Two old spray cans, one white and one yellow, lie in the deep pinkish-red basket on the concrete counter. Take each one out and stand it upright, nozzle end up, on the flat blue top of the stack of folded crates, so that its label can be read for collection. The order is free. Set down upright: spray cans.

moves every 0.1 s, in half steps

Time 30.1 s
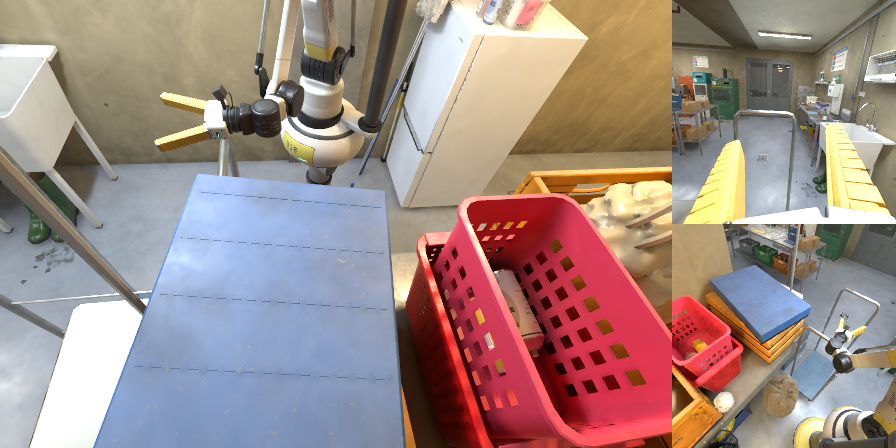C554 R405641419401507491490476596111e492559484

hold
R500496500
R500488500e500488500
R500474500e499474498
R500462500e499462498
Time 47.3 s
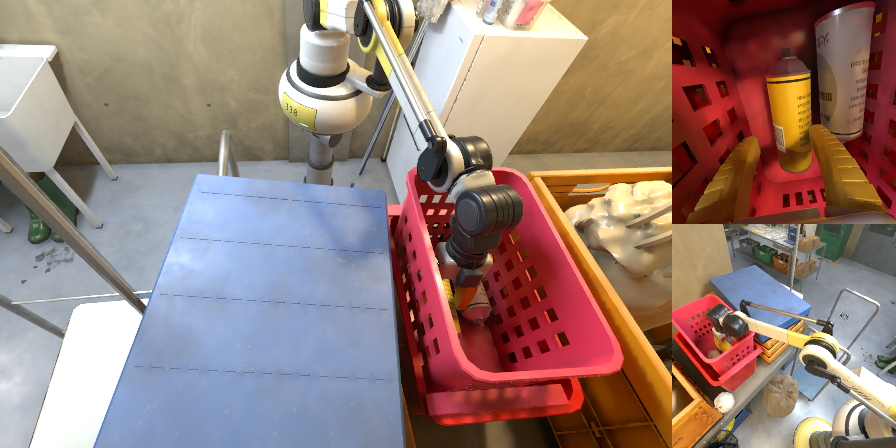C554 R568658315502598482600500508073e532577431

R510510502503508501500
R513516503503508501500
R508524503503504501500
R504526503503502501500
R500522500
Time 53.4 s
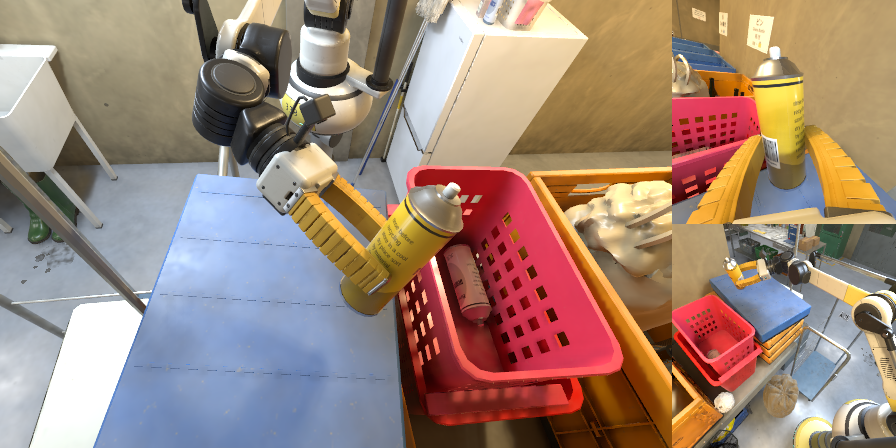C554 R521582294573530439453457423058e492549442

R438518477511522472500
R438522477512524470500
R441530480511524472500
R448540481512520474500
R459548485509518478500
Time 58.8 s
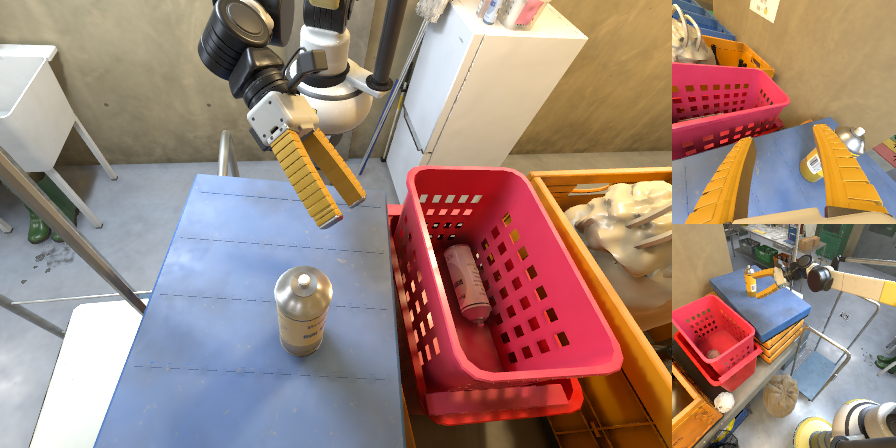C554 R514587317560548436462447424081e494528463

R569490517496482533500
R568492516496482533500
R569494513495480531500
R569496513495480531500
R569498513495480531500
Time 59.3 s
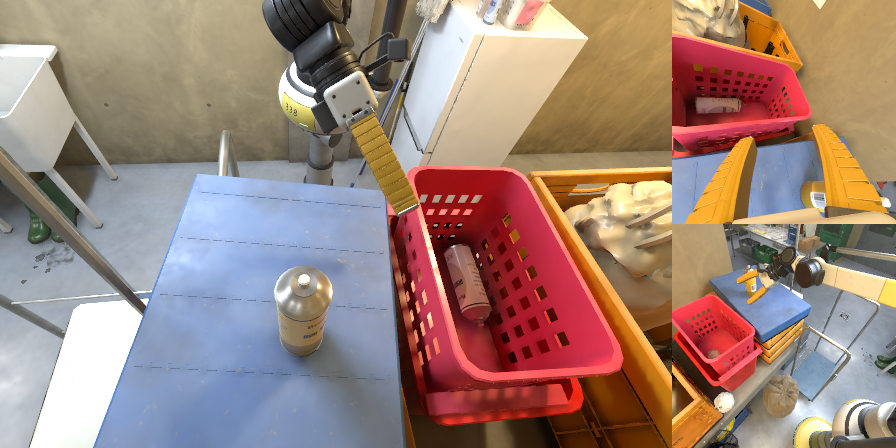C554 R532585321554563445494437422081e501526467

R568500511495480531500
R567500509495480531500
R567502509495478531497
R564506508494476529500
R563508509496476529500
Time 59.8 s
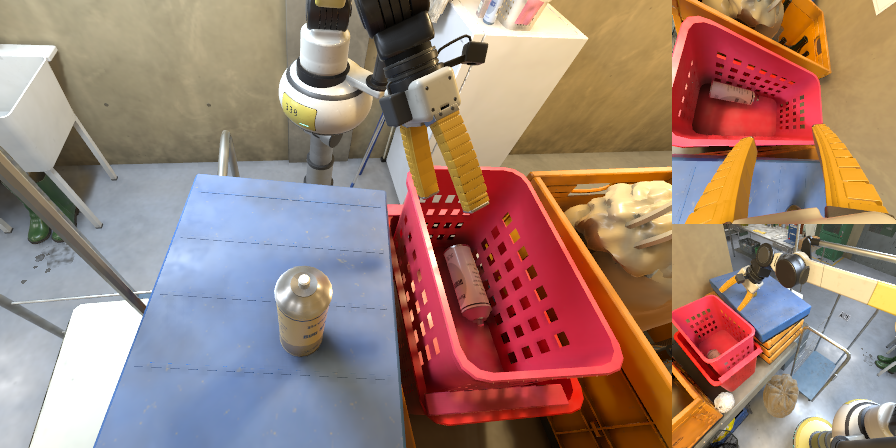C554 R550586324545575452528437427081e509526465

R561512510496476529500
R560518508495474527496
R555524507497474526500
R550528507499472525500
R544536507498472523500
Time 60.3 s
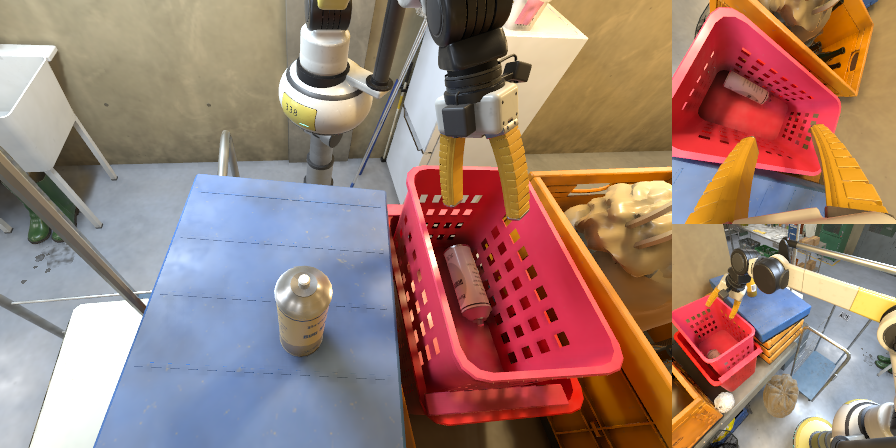C554 R564591325536584460558446439078e516530461

R541542506498470523500
R537546506501470524500
R534550506503470523497
R531556505502468521500
R527558505503468521500
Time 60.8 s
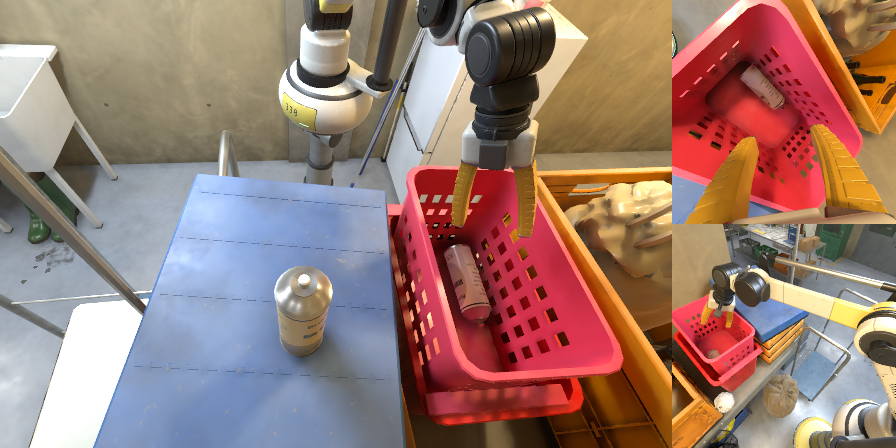C554 R573605327528591469583461460075e523537454

R523560506505468520500
R522562505505468520500
R520566504505468520500
R520570504507468519500
R518576505507468519500
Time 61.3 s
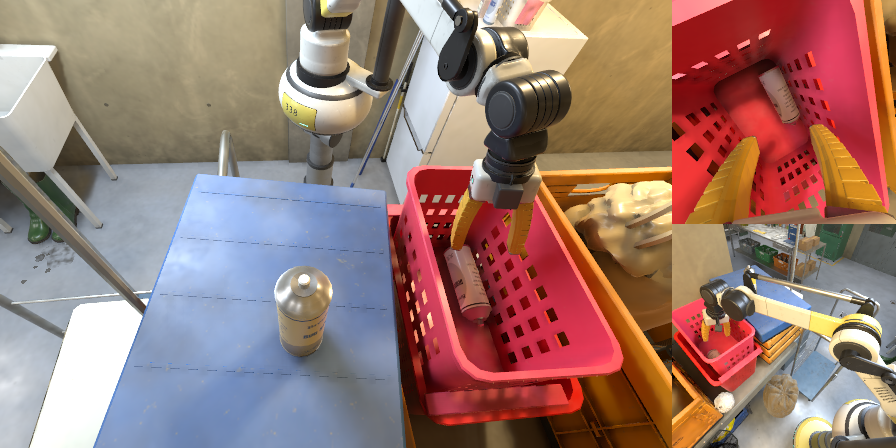C554 R579622328518596481597479485075e529548446

R515580504508468516497
R511582504507472514500
R509580505506476513500
R508570503505482511500
R505558502504488507500
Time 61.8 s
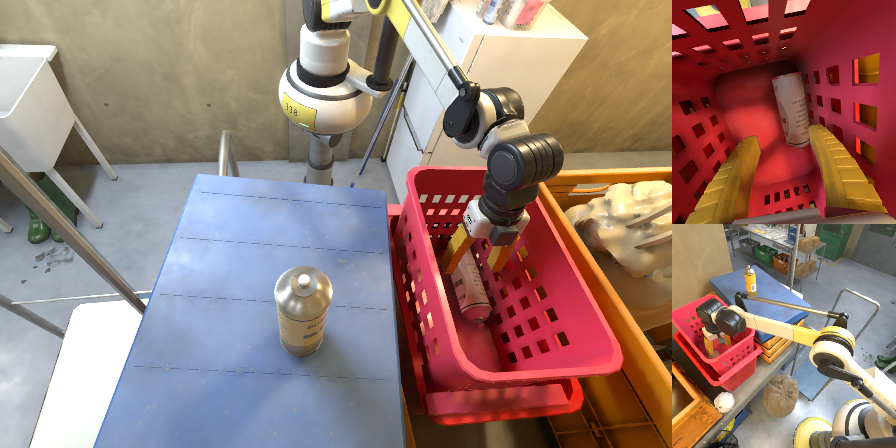C554 R582643329510599489599490506073e534561438

R502542499502494504500
R498524501501498502500
R498512501
R500506500
hold
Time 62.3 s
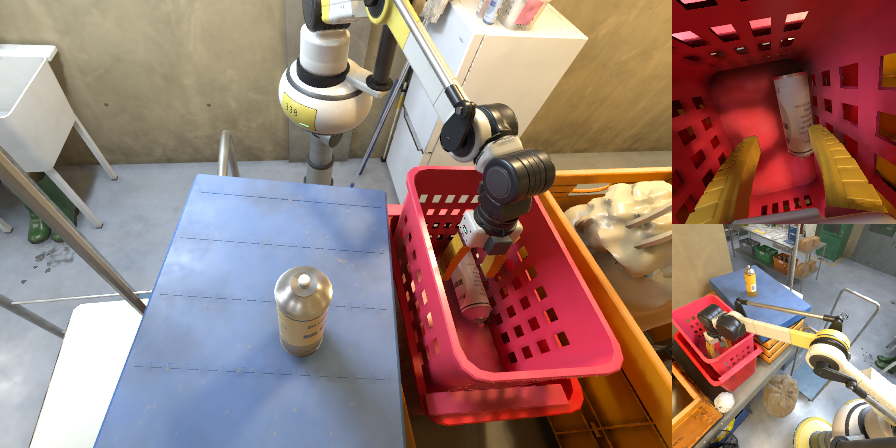C554 R582648329509599490599491508073e535565437

hold
hold
R504510500499500503500
R508520498497500504500
R512532496496500504500
R513538498496500504500
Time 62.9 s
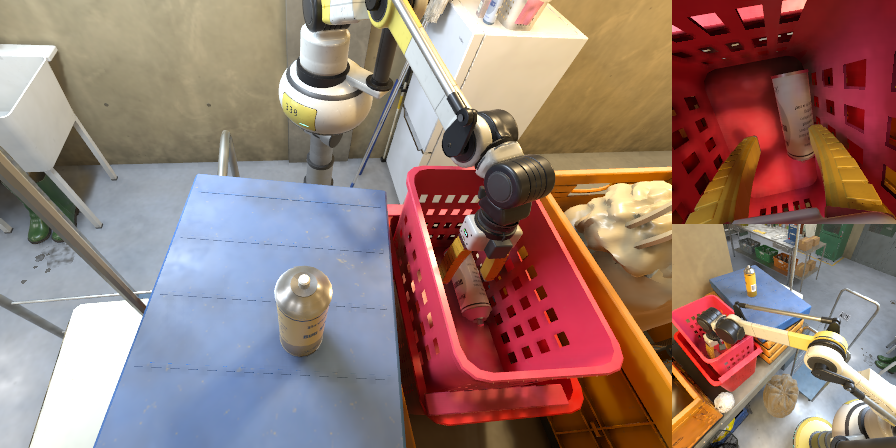C554 R583652328507599488599494508073e537567437

R508530498497500504500
R502520499499500503500
R496516500
R491516500
R483512497
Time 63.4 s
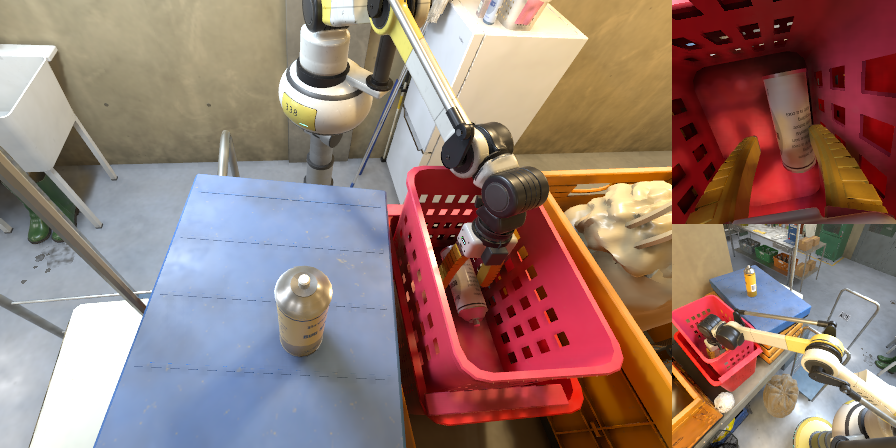C554 R583658328505599487600496508073e538569436

R476506496
R474502497
R475498499
R474498497
R474500497
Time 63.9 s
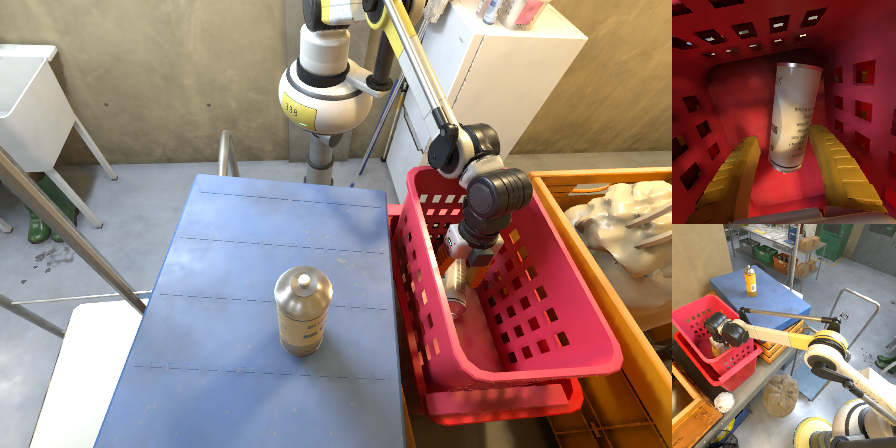C554 R577659328505599487600496508073e535567436

R471502496
R474500497
R484500499
R491500500
hold
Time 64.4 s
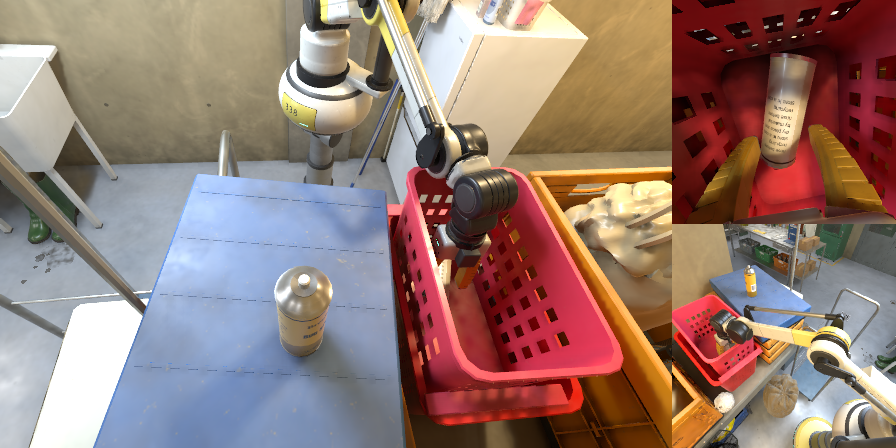C554 R572659327505599487600496508073e533565436

hold
hold
R500500500
hold
hold
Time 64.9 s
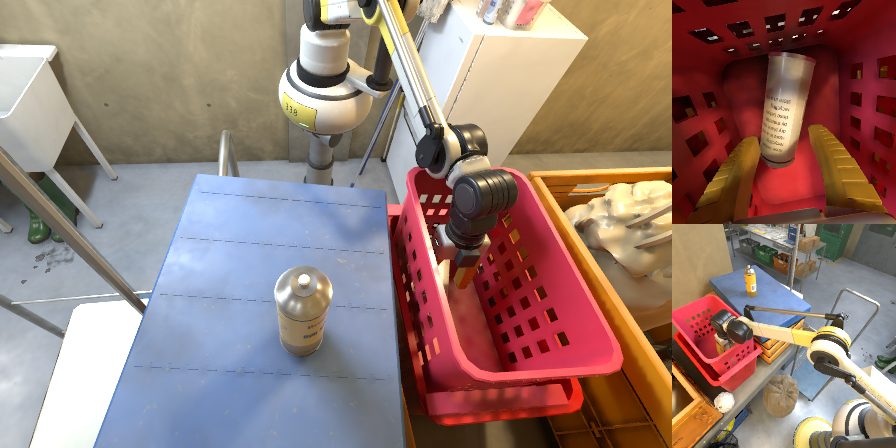C554 R571659327505599487600496508073e532565436

R499500498503506501508
R498500496503512501500
R496502491505522502500
R493504490511530504500
R492506488511532504500
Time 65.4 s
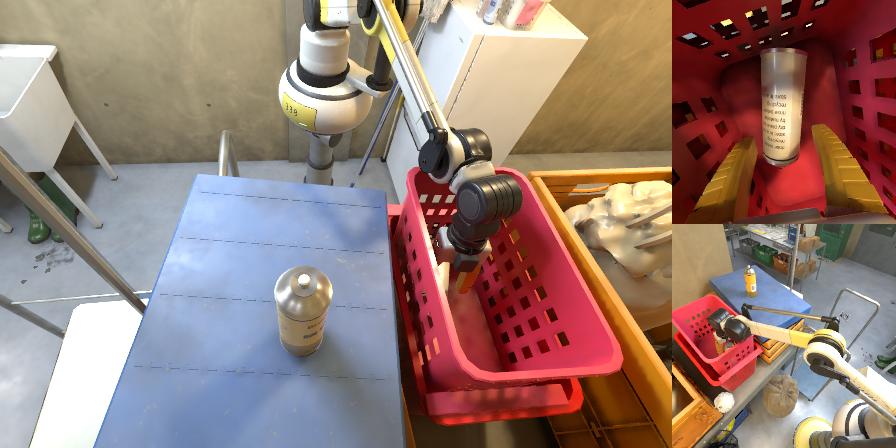C554 R570659326502600492600497493081e533571433

R494512487511530504500
R496520493508522503500
R498526496503514501500
R499524498
R499516498500502500500
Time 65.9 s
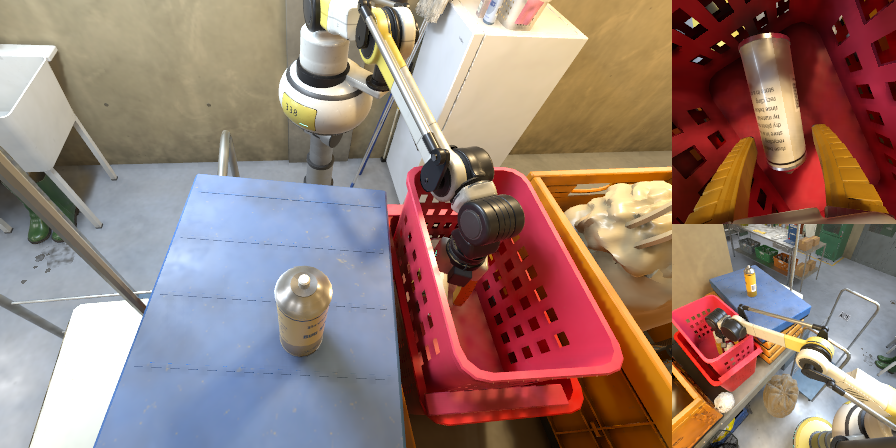C554 R569664324500600497597500475081e534582430

R500508500
R500504500
R500502500500500500460
R500502500500500500460
R500500500500500500460
hold
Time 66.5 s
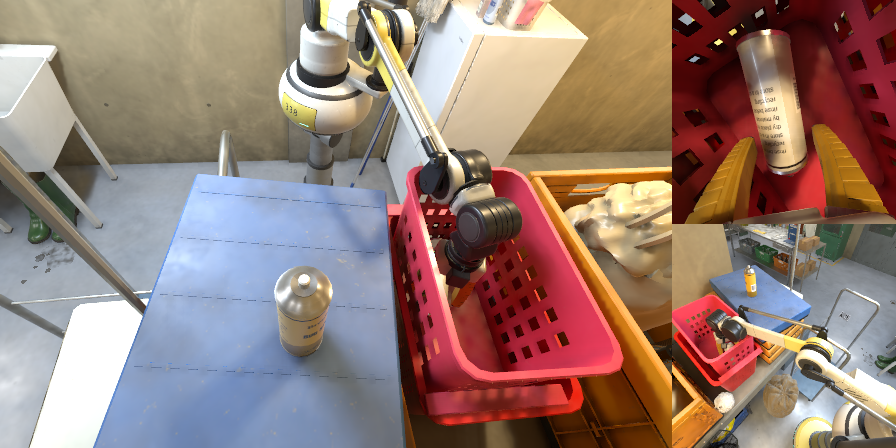C554 R569665324499600497597500475081e534583430

hold
R500502500500500500460
R502502499500500500490
R502502499500500500490
R502500499500500500490
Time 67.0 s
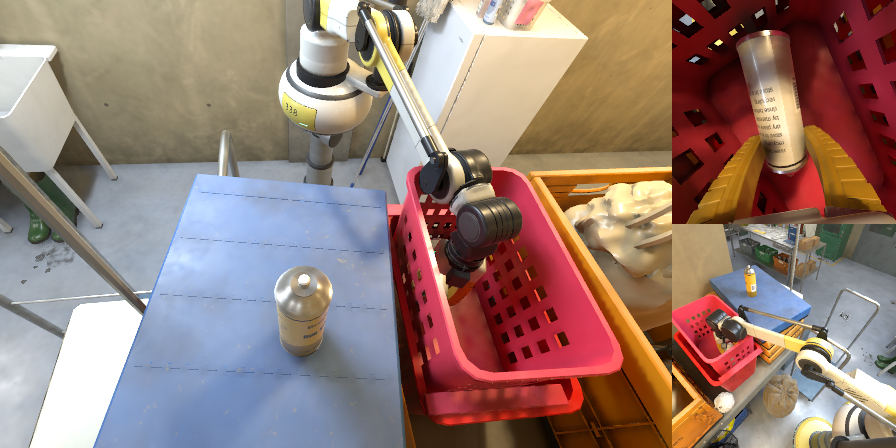C554 R569665324499600497597500474056e534584429

R502492499
R502480499
R503462501
R503446501
R503438501
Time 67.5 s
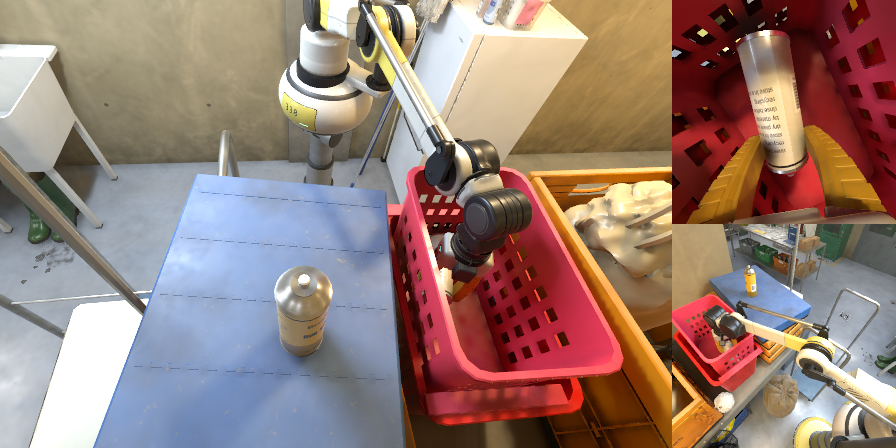C554 R570658324499600497597500474056e534581430

R504442500
R504456500
R503472501
R500486500
hold
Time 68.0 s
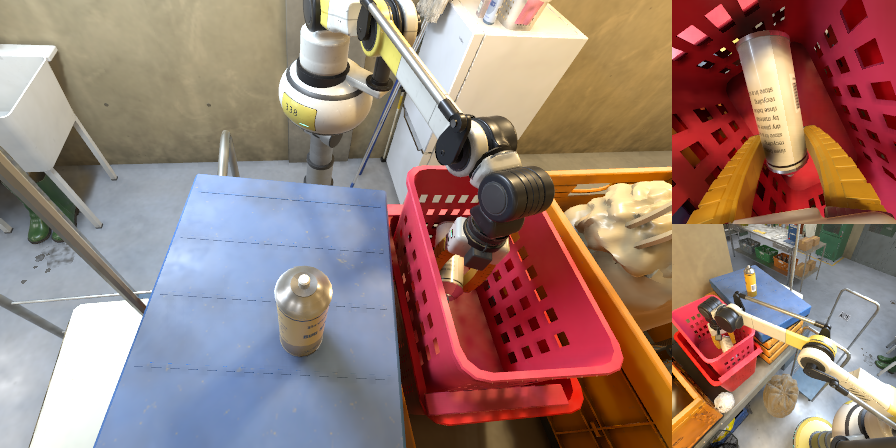C554 R571648324499600497597500474056e534578431

hold
hold
R500490500498500501500
R501476497494500501500
R504456494488502504500
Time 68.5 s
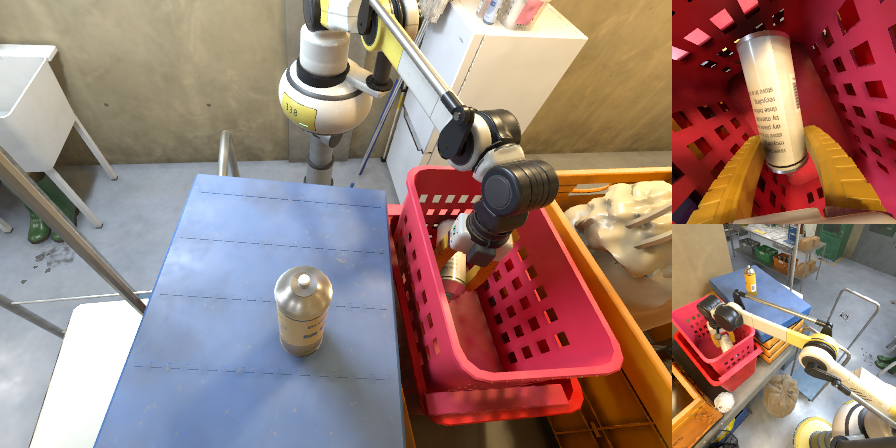C554 R571644323499600494597500474056e534576432

R505438493484504503500
R506420490479506506500
R504404489475508508500
R499392489471508510500
R493386490469508509500
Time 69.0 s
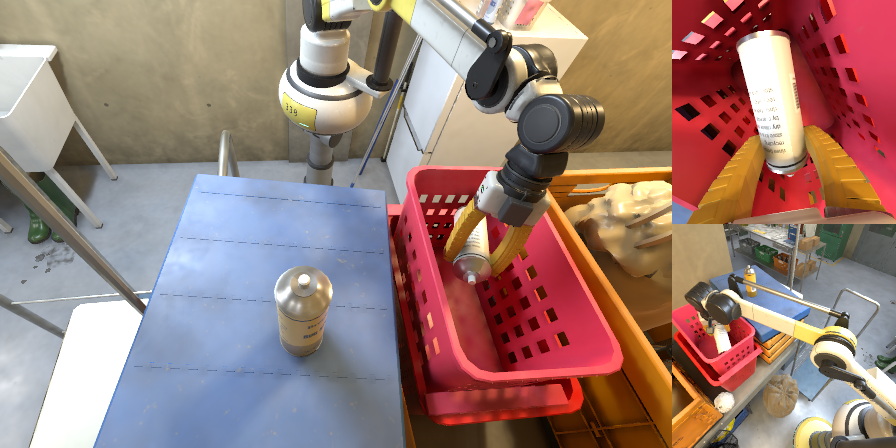C554 R571620321491596474595500468056e535560439

R484388495470508511500
R474392497471508510500
R463396498472506511500
R451400500472506511500
R439402503470508512500
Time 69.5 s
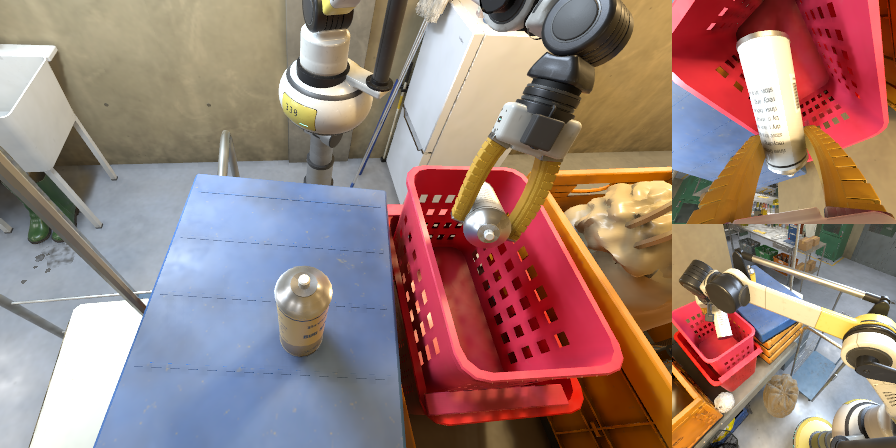C554 R562592320480585452593500462056e531542453

R431408505471510514500
R424420504471508514500
R416428501470508515500
R406442504469508518500
R403456508469510518500
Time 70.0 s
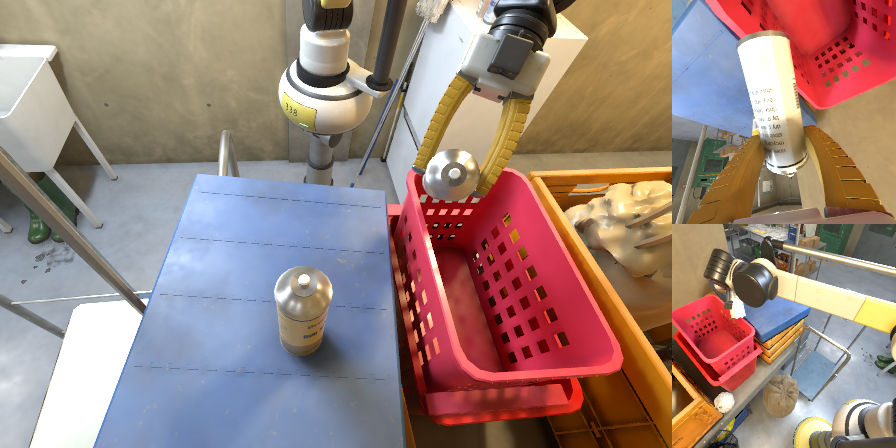C554 R540573322465565433589501455056e523527468

R401472511467510519500
R402486513465510520500
R402498517465508520500
R403506521467508519500
R407514524467508519500
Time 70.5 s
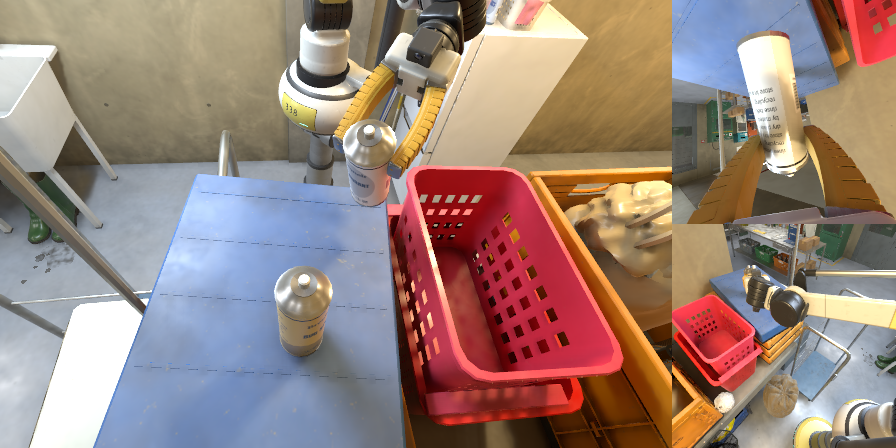C554 R514571326452535420586501449056e515519480

R412522525467508519500
R418532527467508519500
R426540526470506517500
R442546522476506514500
R455548518481504512500
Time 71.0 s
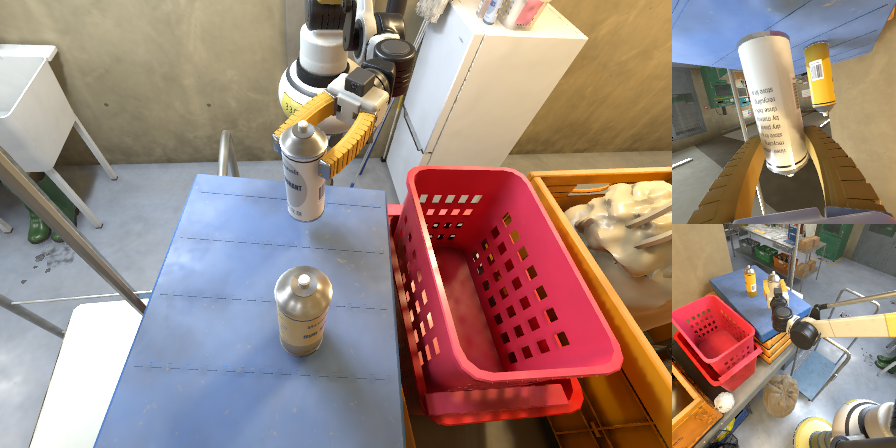C554 R495580333445504417583500445056e513521477

R472544511487504506500
R481540507493502504500
R491528504496502502500
R498518501
hold
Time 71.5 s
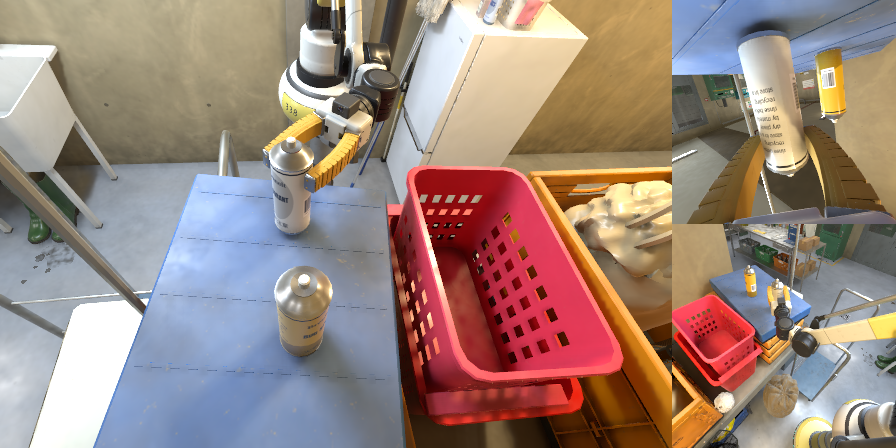C554 R492588334444497417583499444056e513525469

R500502500
hold
hold
R500502500
R500508500
R500510500
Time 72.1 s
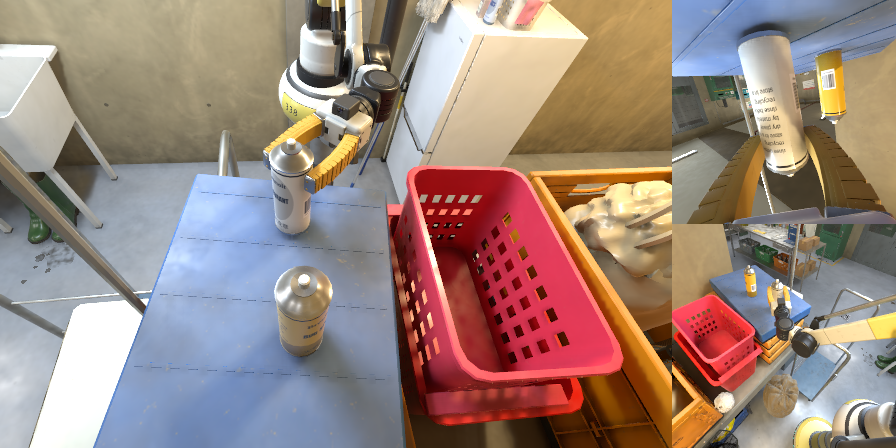C554 R492589334444497417583499444056e513525468

R500512500
R500512500
R500500500
hold
hold
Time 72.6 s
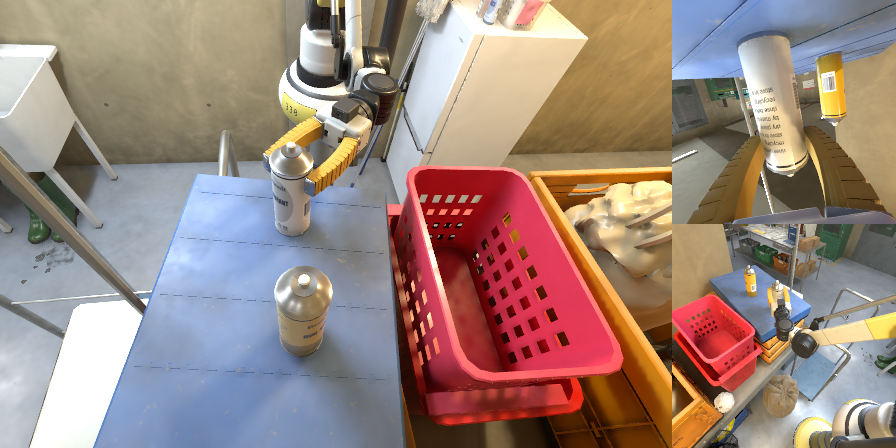C554 R492590334444498417583499444056e513526467

hold
hold
hold
R500500500500500500533
hold
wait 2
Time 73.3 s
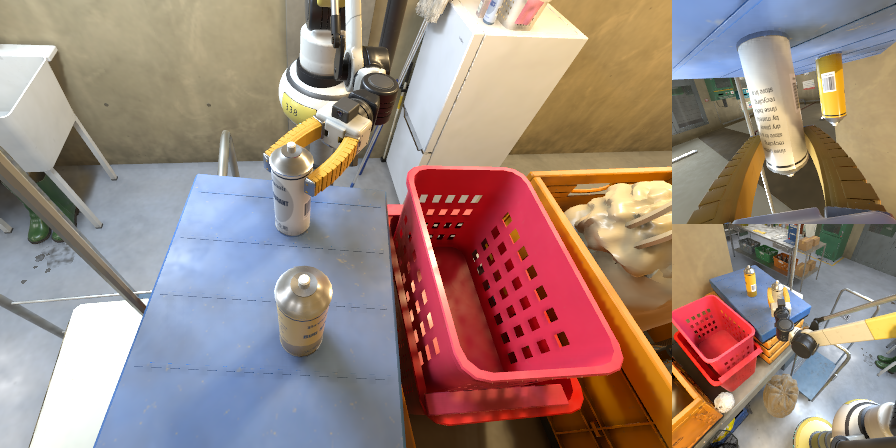C554 R492590334444497417583499444057e513526467

hold
hold
hold
R504500503
R508498512
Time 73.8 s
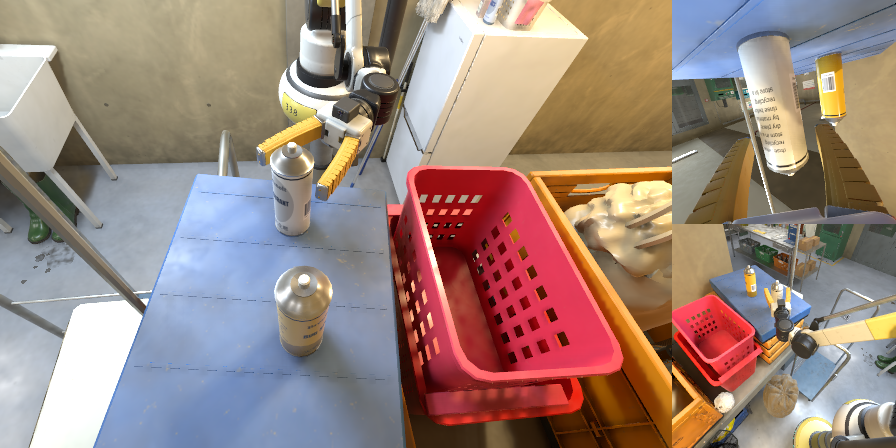C554 R492590335444497417583499444089e513526467

R516498523502500499500
R521496534504498498500
R527496540505494497500
R530496543512492496500
R530498539517490494500
